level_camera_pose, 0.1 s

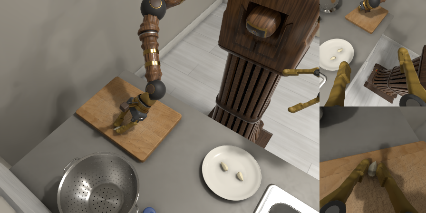R -174 844 536, -68 67 -30, -40 0 92, 16. L 373 609 505, -75 62 25, -2 -39 92, 100. Camera 1796, -2 80 60, 100 2 0
R457711384432567470460500592016 L593652376425562525498461592100

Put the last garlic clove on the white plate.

R457708384432567470460500592012 L593652376425562524498461592100
